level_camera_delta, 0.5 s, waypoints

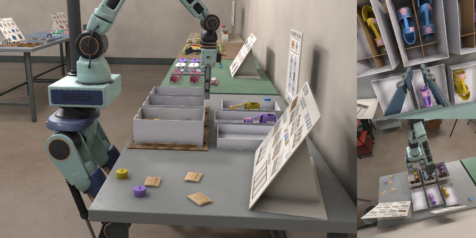R 117 379 1629, -2 100 1, 4 -1 100, 28. Base. Camera 524, 0 29 96, 100 0 0

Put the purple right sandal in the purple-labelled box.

R693525489500496498500 B500500500
